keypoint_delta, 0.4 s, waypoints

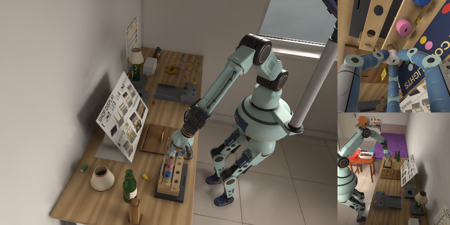R 93 813 657, -27 96 8, -93 -28 23, 18, tips 0 -17 147, 15 8 146, -15 8 147. Base. Camera 971, 6 66 75, 100 -9 0

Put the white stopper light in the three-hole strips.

R499510500485496504513504497t500508496i492495496m510493495 B500500500
